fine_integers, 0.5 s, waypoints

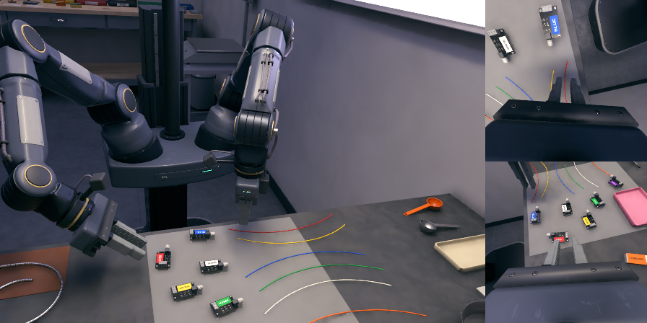R 566 -220 57, 22 73 -64, 96 -28 0, 24. L 527 26 44, 0 0 -100, -88 47 0, 16. Camera 1119 -288 560, -78 39 -48, 41 91 8
56629,-22026,5668,-19741,-14767,-9203,2382,52697,2645,4408,16167,-26903,25,1638

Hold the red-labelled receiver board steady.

57826,-18323,3487,-19861,-14627,-9255,2382,52955,2599,1987,16049,-26969,14,1638
